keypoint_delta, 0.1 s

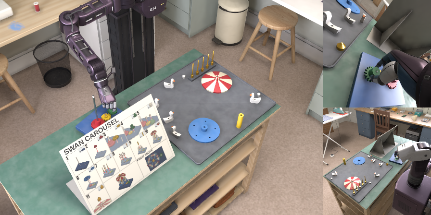R -223 1340 1225, 1 100 1, 50 0 -87, 11, tips 13 23 104, 13 55 105, 6 38 53, -9 36 47, -18 35 42. Base. Camera 2197, 0 74 68, 100 0 0

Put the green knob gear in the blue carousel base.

R500503499505500491494500510t501507499i501492498m500500500r500499500l500500500 B500500500
